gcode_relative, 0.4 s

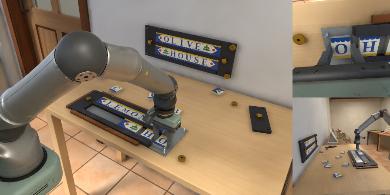R 411 -301 880, 0 0 -100, -1 100 0, 44. Base. Camera -205 -672 1512, 69 50 -53, 59 -81 0

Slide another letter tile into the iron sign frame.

G91 G1 X-0.9 Y48.9 Z-0.2 A0.0 B0.0 C0.0 S55.9
